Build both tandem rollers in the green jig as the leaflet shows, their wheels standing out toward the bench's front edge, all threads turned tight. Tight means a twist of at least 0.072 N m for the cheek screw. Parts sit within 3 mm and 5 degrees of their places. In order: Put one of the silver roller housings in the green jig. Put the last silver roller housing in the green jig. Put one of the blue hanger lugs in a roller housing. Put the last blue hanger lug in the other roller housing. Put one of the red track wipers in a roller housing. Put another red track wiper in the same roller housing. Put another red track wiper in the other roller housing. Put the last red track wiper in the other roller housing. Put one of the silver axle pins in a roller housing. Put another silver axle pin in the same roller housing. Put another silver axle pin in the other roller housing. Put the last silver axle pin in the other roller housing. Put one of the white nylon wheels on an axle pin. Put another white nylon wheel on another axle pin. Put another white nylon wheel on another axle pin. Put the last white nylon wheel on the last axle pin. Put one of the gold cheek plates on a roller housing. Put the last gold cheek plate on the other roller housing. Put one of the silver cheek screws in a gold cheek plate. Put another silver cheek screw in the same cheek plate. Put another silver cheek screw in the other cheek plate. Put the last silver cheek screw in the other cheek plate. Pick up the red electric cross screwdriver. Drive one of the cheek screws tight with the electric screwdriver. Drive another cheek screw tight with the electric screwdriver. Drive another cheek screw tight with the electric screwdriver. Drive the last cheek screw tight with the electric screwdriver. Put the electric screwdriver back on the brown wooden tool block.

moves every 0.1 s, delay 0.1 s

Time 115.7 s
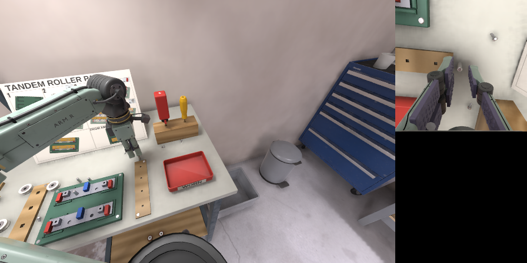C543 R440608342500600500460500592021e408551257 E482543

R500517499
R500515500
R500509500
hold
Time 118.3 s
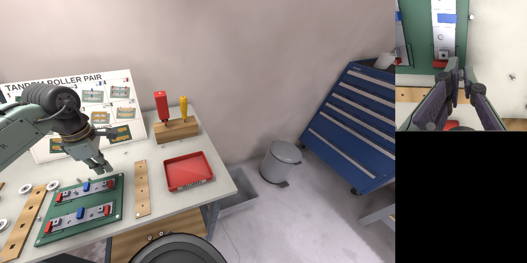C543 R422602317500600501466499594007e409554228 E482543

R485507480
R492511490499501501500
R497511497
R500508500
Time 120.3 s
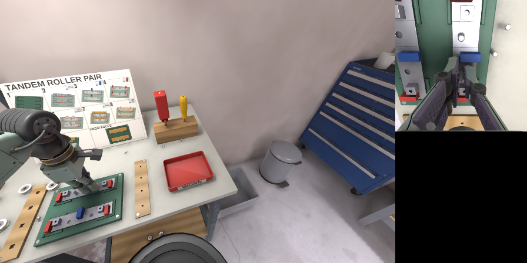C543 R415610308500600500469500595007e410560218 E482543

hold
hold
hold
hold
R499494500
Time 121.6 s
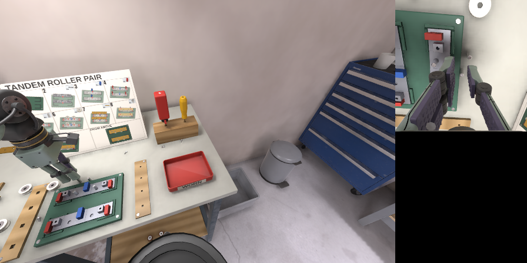C543 R398603315501600500462500592018e408557227 E482543

R496508502
hold
hold
hold
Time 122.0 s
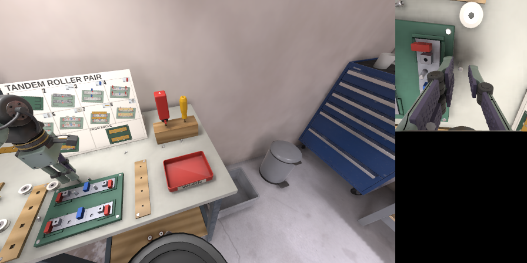C543 R395607316500600500460500592021e407559228 E482543

hold
hold
R499506500
R499512500
R500515500
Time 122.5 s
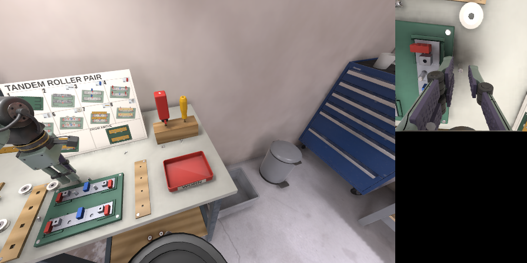C543 R394609316500600500460500592021e407560228 E482543

R501513500
R500507500
R500502500
R500500500
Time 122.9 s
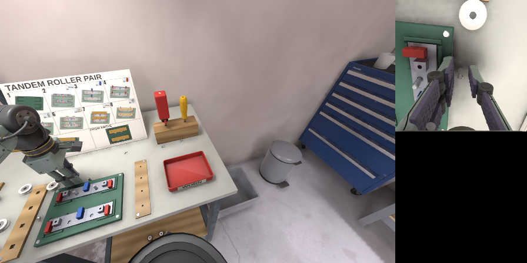C543 R394613316500600500460500592021e407563228 E482543

R500500500500500500479
hold
hold
hold
hold
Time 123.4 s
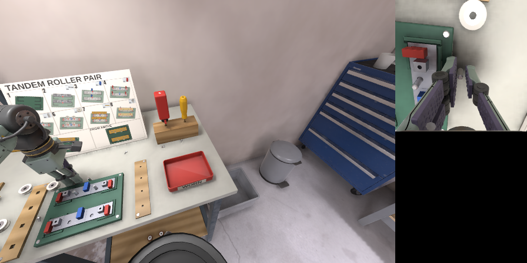C543 R394613316500600500460500592009e407563228 E482543

hold
hold
hold
R500483499e503488498
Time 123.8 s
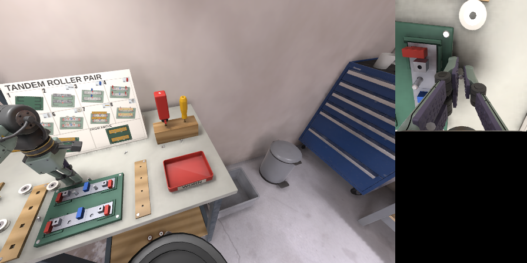C543 R394613316500600500460500592007e407563228 E482543

R502468496e505481497
R505466487500501500500e506484490
R510476477500502500500e508490480
R514487466500503500500e511496467
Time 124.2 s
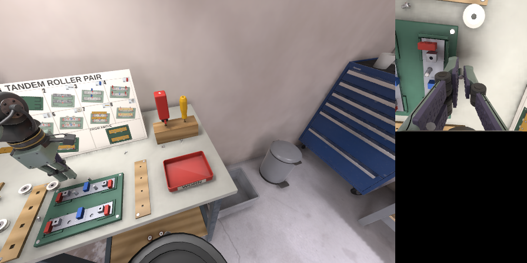C543 R395603314500600500461500592007e408557226 E482543

R518494457500504499500e514501459
R520499454500504499500e516506457
R520501453499504499500e520504455
R518504460499503499500e524492461
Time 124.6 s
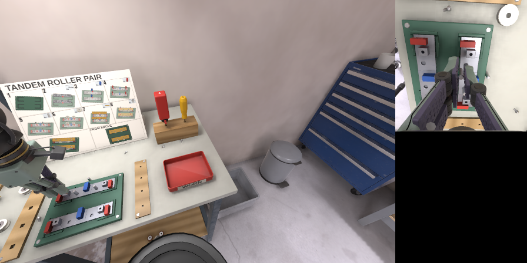C543 R403599295499600501466499594007e417557204 E482543

R513506470499503499500e522489470
R508509482
R504511491
R501512497
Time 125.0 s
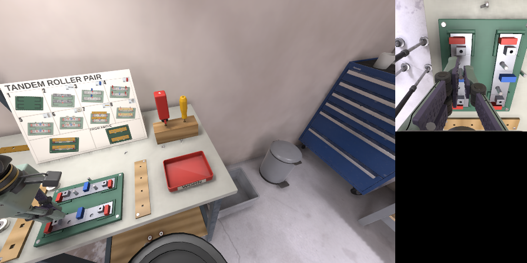C543 R408602284500600500469500595007e423556196 E482543

R500512499
R500508500
hold
hold
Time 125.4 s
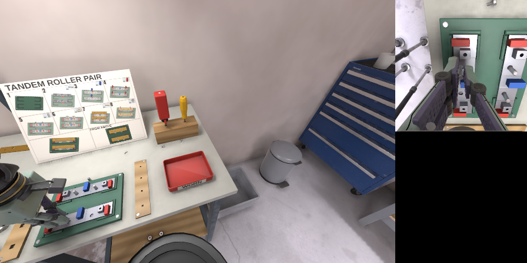C543 R408606283500600500469500595007e422557195 E482543

R500500500
R500501499
R500504499
R500506500
R500507500
R500506500
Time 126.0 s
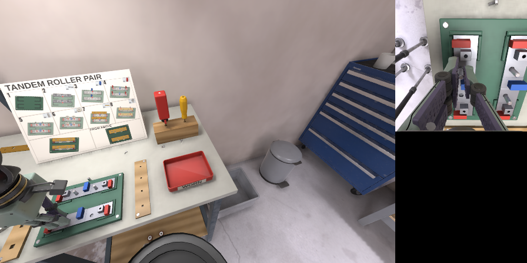C543 R408608283500600500469500595007e422559195 E482543

hold
R500501500
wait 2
R500501500500500500511
hold
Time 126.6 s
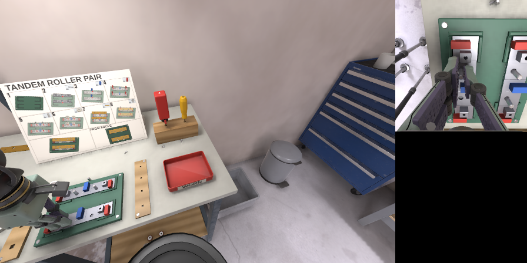C543 R408609283500600500469500595007e422559195 E482543

hold
hold
hold
hold
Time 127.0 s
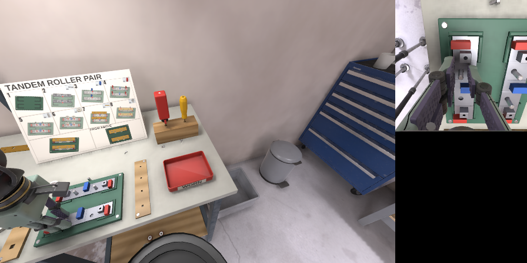C543 R408609283500600500469500595018e422559195 E482543

R500494502500502500500
R499484504500505500500
R499480511500514500500
R498485521500525501500e487497521
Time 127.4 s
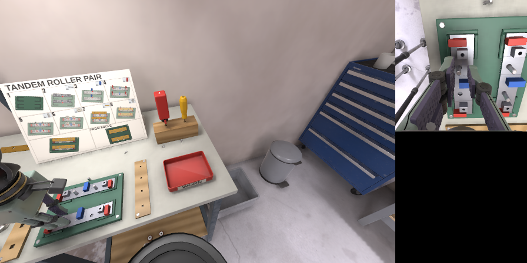C543 R408605284500600500474500597018e422558196 E482543

R497492532500537500500e481501530
R496497538500544500500e478505538
R496500540500548500503e480504539
R496501540500548501500e483503539
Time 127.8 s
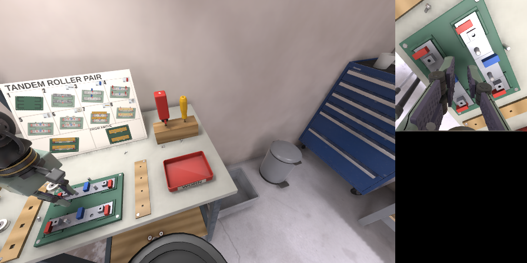C543 R407602298500600500529500596018e415559208 E482543

R496500540500549501500e488493538
R496501539501547500500e491492536
R497505532501539500500e492500530
R498513521501525501500e493510520
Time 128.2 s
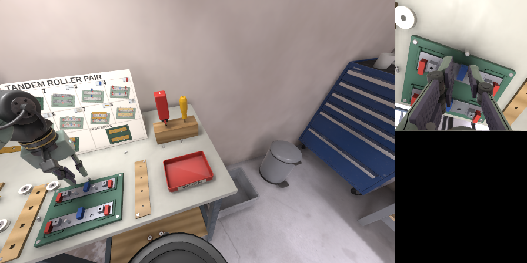C543 R405603316501600500586500550021e408558227 E482543

R499514510500513501500e496509508
R500508503e499504502
R500502501501501500500e500501499
R500500500
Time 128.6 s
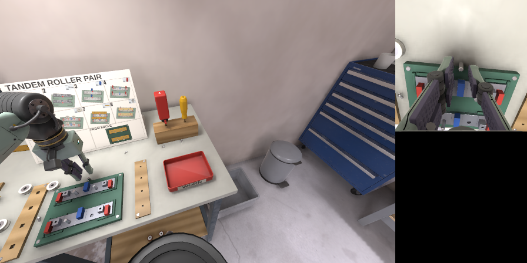C543 R405607319500600500592500540021e407560230 E482543

hold
hold
R500507500
R500513500499500500500
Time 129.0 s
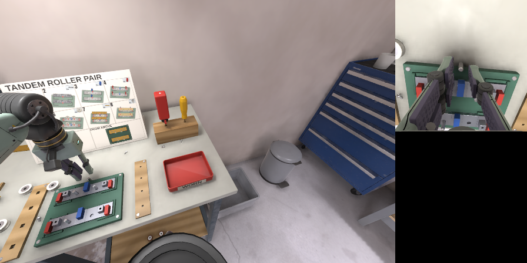C543 R405607319500600501592500540021e407560229 E482543

R500515500
R500513500
R500509500
hold
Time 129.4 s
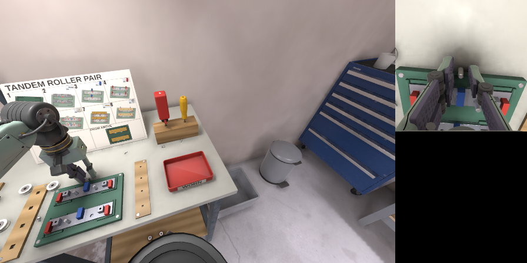C543 R405613319500600500592500540021e406564229 E482543

hold
R500499500500500500479
hold
hold
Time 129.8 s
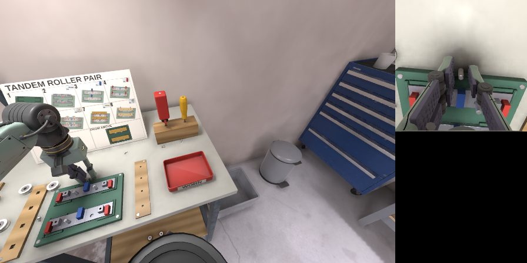C543 R405613319500600500592500540018e406564229 E482543

hold
hold
hold
hold
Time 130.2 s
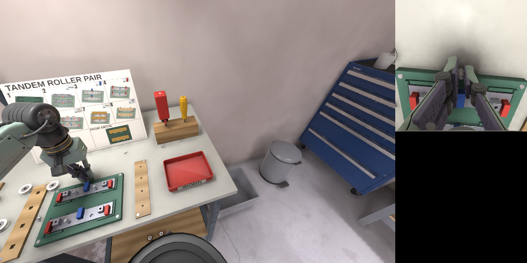C543 R405613319500600500592500540007e406564229 E482543

hold
R501484499500499500500
R502468497500496500500e504482498
R505466490500488500500e507478492
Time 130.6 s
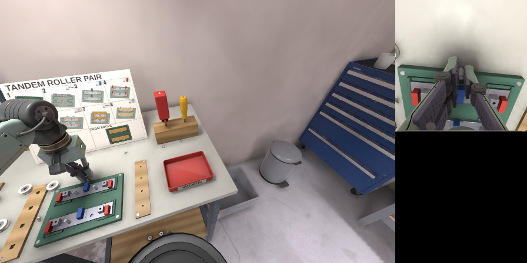C543 R405609318500600500591500541007e407563229 E482543

R508476484500478500500e508482485
R513487476500467500500e511484475
R517494469500458500500e514484468
R519499465500453500500e518484463
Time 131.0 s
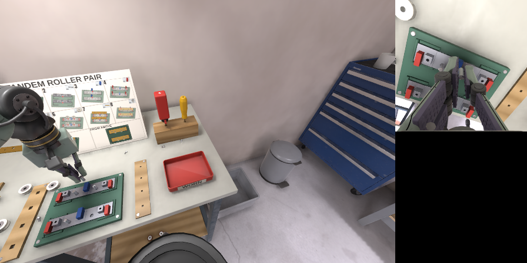C543 R409600310499600500570500572007e410554223 E482543

R518500466500453499500e520484464
R518501466500453499500e523483465
R518501467500454499500e521492466
R515502472500461499500e514504473
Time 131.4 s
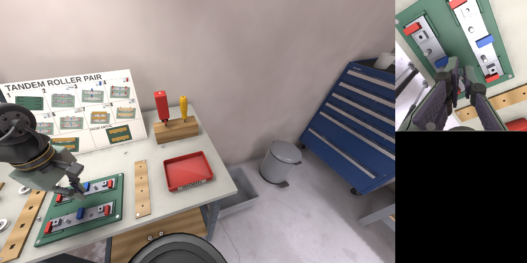C543 R417600296499600500508500600007e419547208 E482543

R512505479500470499500e511505479
R507509487499482499500
R504511493499491500500
R501512498500497500500
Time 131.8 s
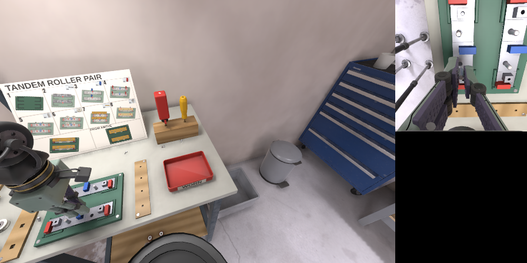C543 R421602288500600500470500596007e424548198 E482543

R500512500
R499507500
hold
hold
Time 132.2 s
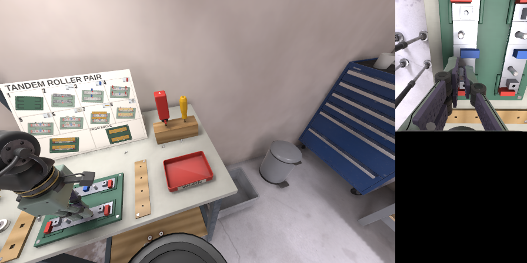C543 R421606288500600500469500595007e424549197 E482543

hold
R500501500
hold
R500503500
R500506500
R500507500
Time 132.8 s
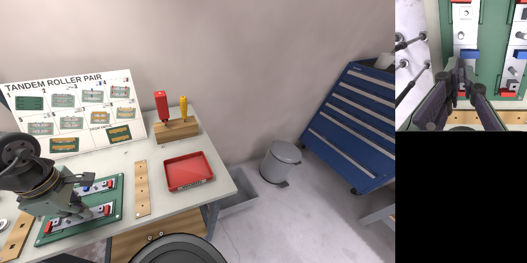C543 R421607288500600500469500595007e424550197 E482543

R500506500
R500504500
hold
hold
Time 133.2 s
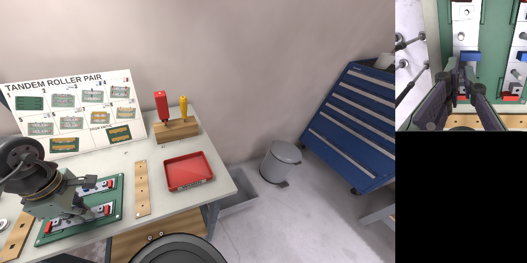C543 R421609288500600500469500595007e423551197 E482543

R500501500500500500511
hold
hold
hold
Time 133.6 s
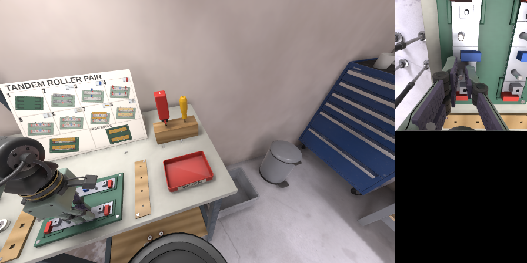C543 R421609288500600500469500595018e423551197 E482543

R500500500
hold
R497495499
R492487497
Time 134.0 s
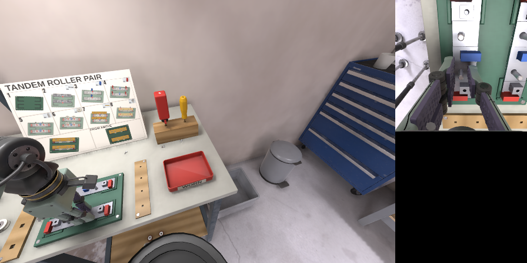C543 R421609288500600500469500595018e423551197 E482543

R480485492500501500500
R466491486500503500500e505504491
R457498482500504500527e504508491
R454500480500504500500e503510491
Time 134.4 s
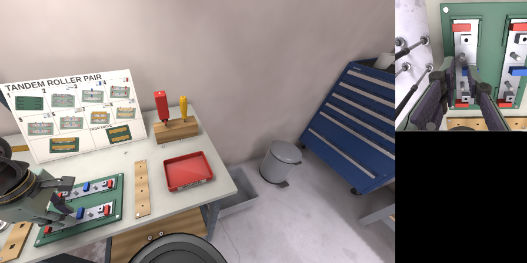C543 R408605282500600500473500596020e425553194 E482543

R454500480500504500500e501510494
R453500480500504501500e500507497
R453500480500504501500
R452500480499504501500
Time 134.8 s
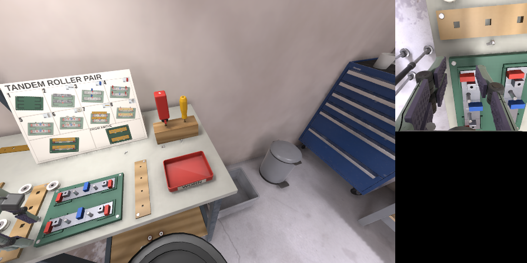C543 R391605275500600501478500597045e425556192 E482543

R455501481499504501500
R457503483500504501500e495504505
R466508486500503501500
R478514491500502501500
